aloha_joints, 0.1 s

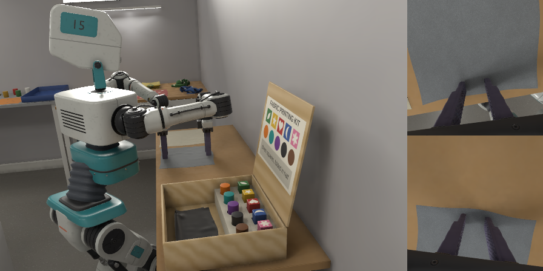R joints 96 34 -101 91 -85 82 100, 499 -163 16, 0 0 -100, -69 -72 0, 38. L joints 101 10 -104 106 -82 76 51, 350 -19 17, 0 0 -100, -69 -73 0, 39. Torso joints 267. Base. Camera -664 -1212 642, 69 64 -33, 66 -75 -5
[1.763, 0.168, -1.807, 1.855, -1.438, 1.322, 0.890, 0.30, 1.671, 0.592, -1.766, 1.588, -1.491, 1.433, 1.742, 0.30, 0.267, 0.000, 0.000, 0.000]

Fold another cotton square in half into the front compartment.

[1.763, 0.169, -1.807, 1.856, -1.439, 1.322, 0.890, 0.30, 1.671, 0.592, -1.766, 1.588, -1.491, 1.433, 1.751, 0.30, 0.267, 0.000, 0.000, 0.000]
